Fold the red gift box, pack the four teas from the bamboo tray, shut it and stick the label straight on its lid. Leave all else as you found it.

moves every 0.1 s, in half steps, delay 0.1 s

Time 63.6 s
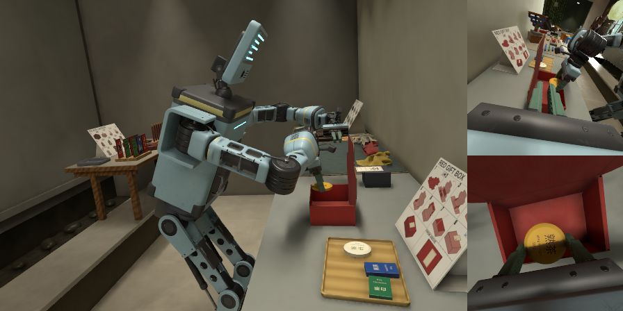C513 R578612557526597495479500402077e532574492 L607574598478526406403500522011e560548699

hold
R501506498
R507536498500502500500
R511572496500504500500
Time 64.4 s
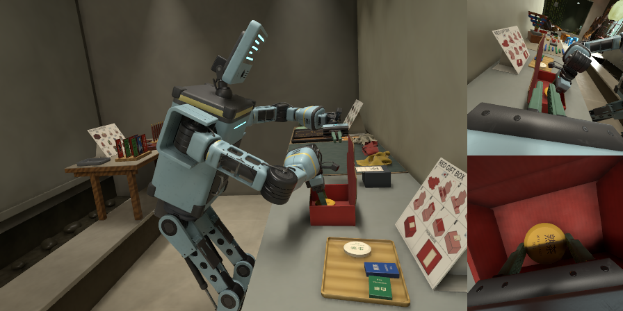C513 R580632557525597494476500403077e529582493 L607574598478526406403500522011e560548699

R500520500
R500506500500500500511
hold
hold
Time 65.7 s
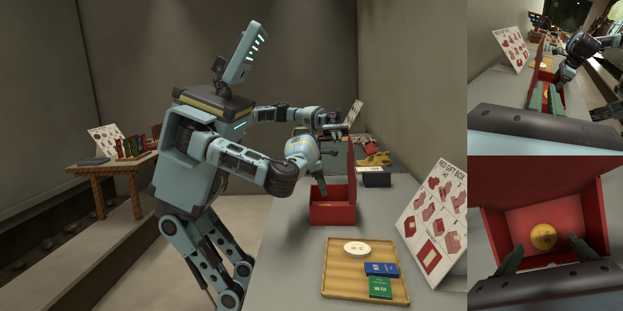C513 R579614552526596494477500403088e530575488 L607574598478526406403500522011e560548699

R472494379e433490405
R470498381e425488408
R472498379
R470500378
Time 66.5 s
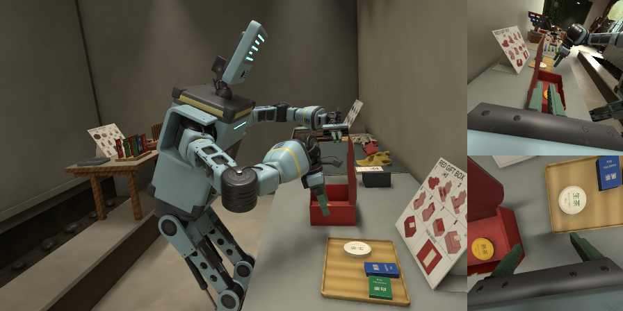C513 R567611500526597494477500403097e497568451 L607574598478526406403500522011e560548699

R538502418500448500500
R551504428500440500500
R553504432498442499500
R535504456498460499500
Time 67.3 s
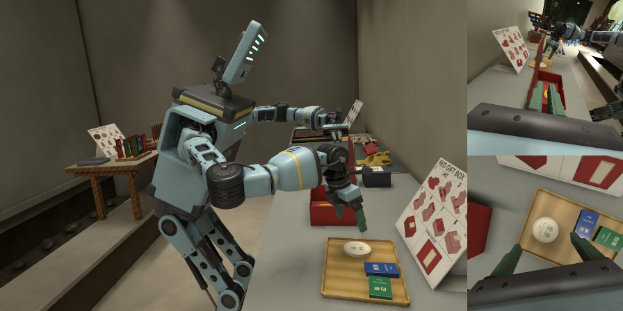C513 R578612474525597507528500404097e491563447 L607574598478526406403500522011e560548699

hold
hold
R513538506
R524576512
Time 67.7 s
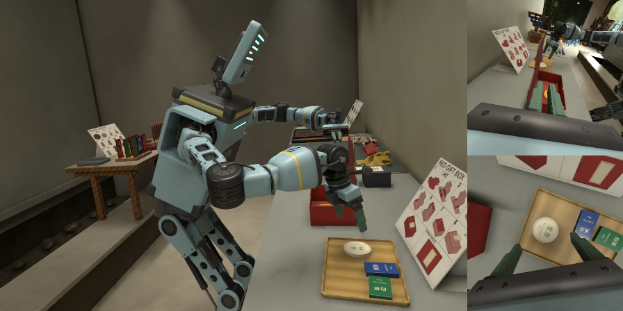C513 R578612474525597507528500404097e491563447 L607574598478526406403500522011e560548699

R522594510
R513590506e513530516
R504570501
R500544500
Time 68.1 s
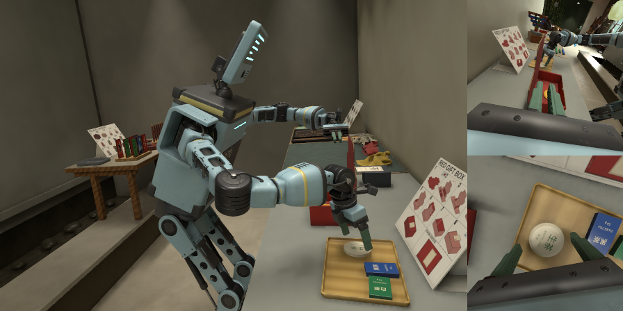C513 R582630476525597507528500404097e495570451 L607574598478526406403500522011e560548699

R500520500
R500506500500500500493
hold
R499506502500500500493
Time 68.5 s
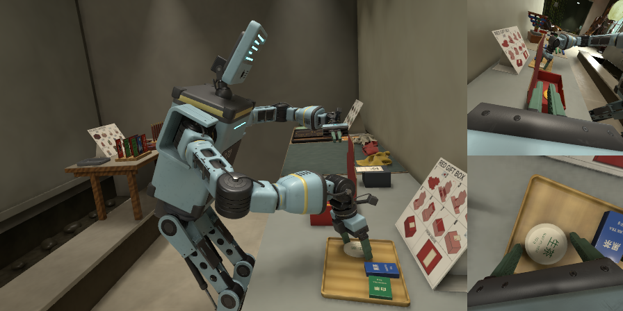C513 R582635476525596507528500404090e495572452 L607574598478526406403501522011e560548699

hold
R500506500499500502493
hold
R500506500500500500493
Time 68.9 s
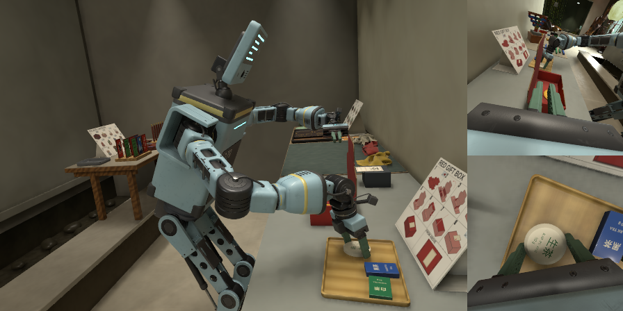C513 R582635476525597507528500404078e495572452 L607574598478526406403500522011e560548699

hold
R500504500500500500493
R500494500500500500504
R500478500
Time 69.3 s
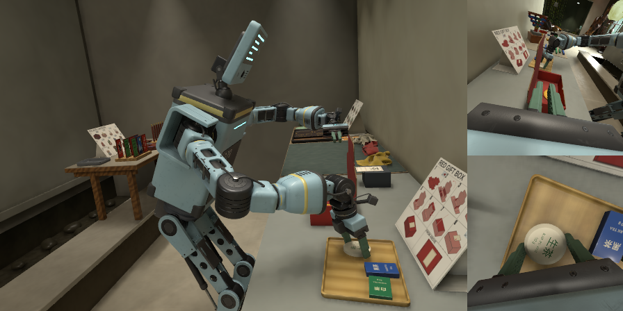C513 R582635476525597507528500404077e495572452 L607574598478526406403500522011e560548699

R500444500
R500418500
R500408500
R500414500
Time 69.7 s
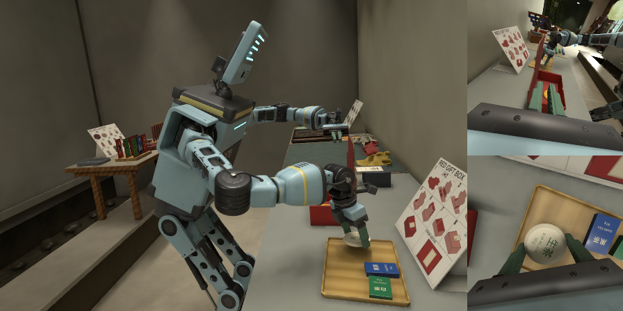C513 R582625476525596507528500404077e494568450 L607574598478526406403500522011e560548699

R500444500
R500476500
R500494500
hold
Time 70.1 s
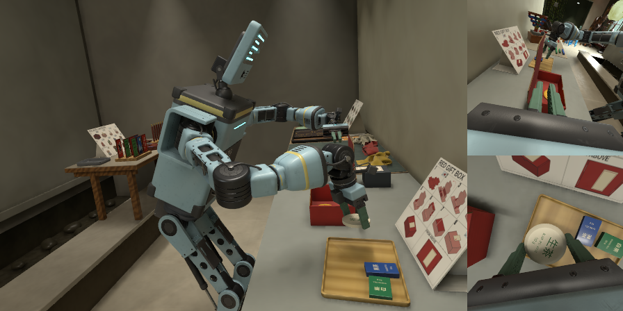C513 R582612476525596507528500404077e495564449 L607574598478526406403500522011e560548699

hold
R470498527500526500500e483494492
R439496553500554500500
R429494566500562500500
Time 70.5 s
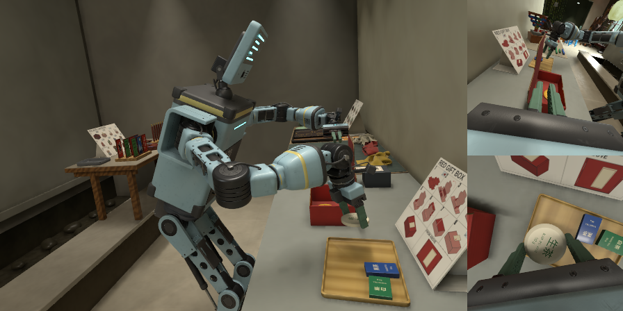C513 R580612478526597505521500402077e494563449 L607574598478526406403500522011e560548699

R438496571500558503500
R465498588500540503500
R493502607502522501500
R514502617
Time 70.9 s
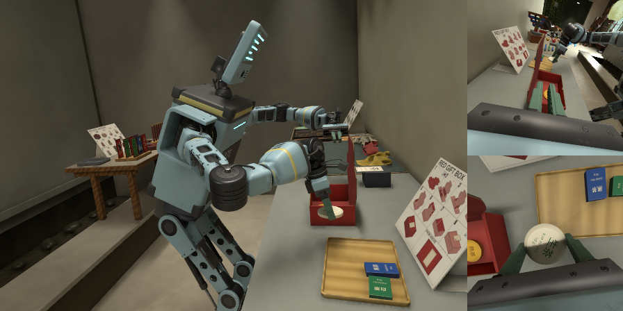C513 R567611494526597495481500402077e494566449 L607574598478526406403500522011e560548699

R526500621500502500500e592518564
R530500622e592514574
R530502622e585514582
R528502621
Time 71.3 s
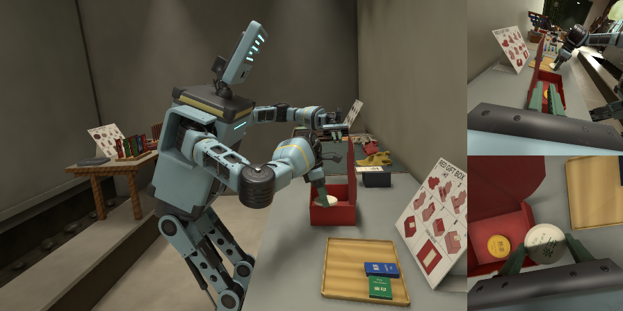C513 R572611521525597494476500403077e513571463 L607574598478526406403500522011e560548699

R528504621
R528512621
R526528608
R517566568e518526561
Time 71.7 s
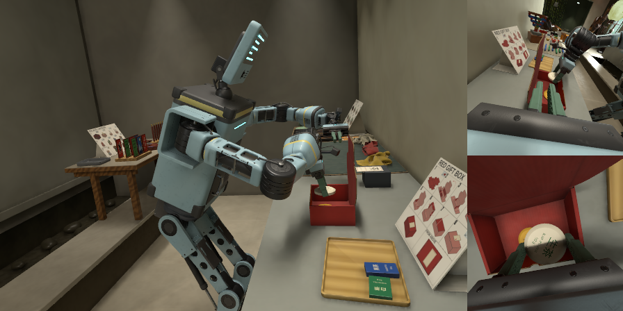C513 R578612547525597494476500403077e529574484 L607574598478526406403500522011e560548699

R507598526e493538525
R500586503e485536506
R500552497e489522501
R500524497
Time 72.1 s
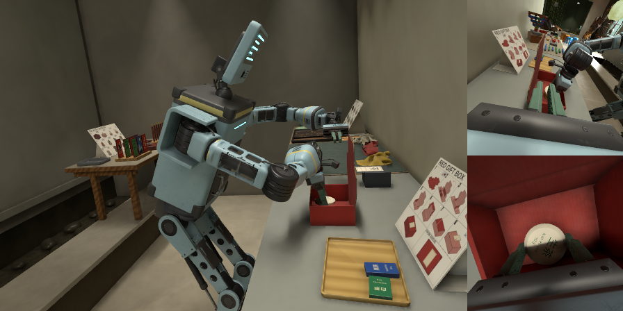C513 R581629557525597494477500403077e530581493 L607574598478526406403500522011e560548699

R498510499500500500510
hold
hold
hold
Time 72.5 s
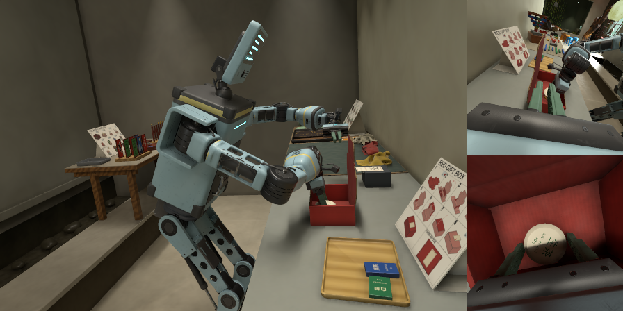C513 R581632557525597494477500403087e529582493 L607574598478526406403500522011e560548699

R500494500
R500470500
R500442497
R497414487
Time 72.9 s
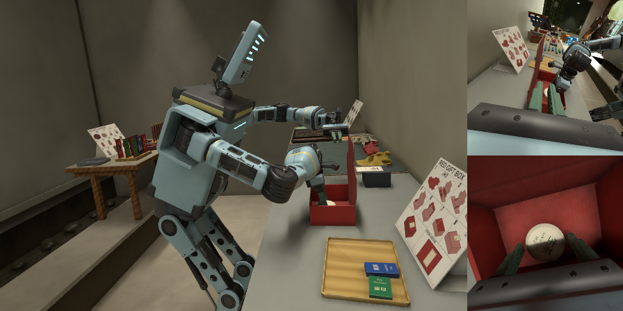C513 R581627556525597494477500403087e530581493 L607574598478526406403500522011e560548699

R492404468
R483434429e483466438
R473474396e456480411
R472494379e437490403
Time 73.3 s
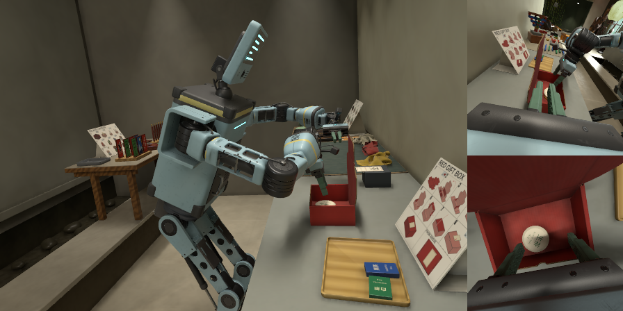C513 R578611545526596494476500403087e529574485 L607574598478526406403500522011e560548699

R470500378e427490405
R472498379
R472498379
R472498379
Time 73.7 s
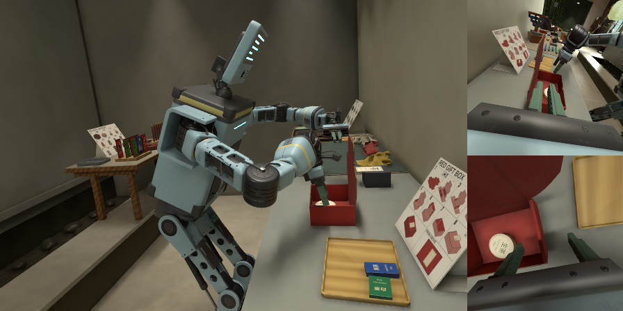C513 R572611519526597494477500403087e514571464 L607574598478526406403500522011e560548699

R472500379500498500500
R481500387500490500500e418470446
R495500398499478502500
R511500414499460502500
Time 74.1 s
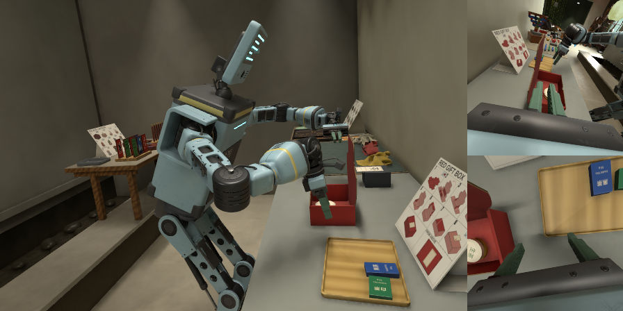C513 R567611493526597496482500402087e494566449 L607574598478526406403500522011e560548699

R523502426500446500500
R530502431500440500500
R531500433498438499500
R531500433498438499500
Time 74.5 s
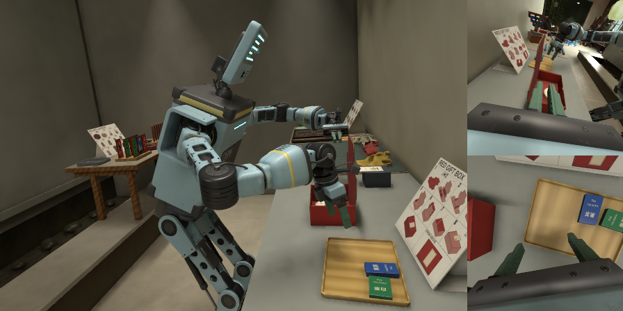C513 R572611477525597506523500403087e487562445 L607574598478526406403500522011e560548699

R531502433500436500511
R530502434500436500500
R528502433498438499500
R528500433500438497500e544488515
